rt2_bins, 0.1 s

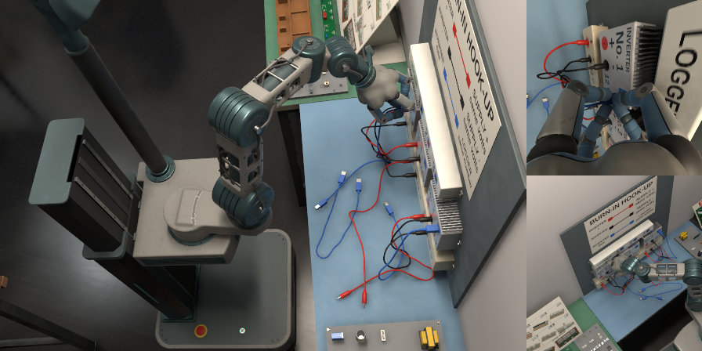R 621 216 249, 58 2 -81, 60 -70 40, 9, tips 0 -19 154, 9 0 149, 0 9 149, -19 0 154. Base. Camera 469 -579 1377, -15 48 -87, 99 3 -16

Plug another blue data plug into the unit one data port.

0 129 128 129 131 127 128 255 128 123 131 133 128 133 128 134 133 122 128 134 128 128 128
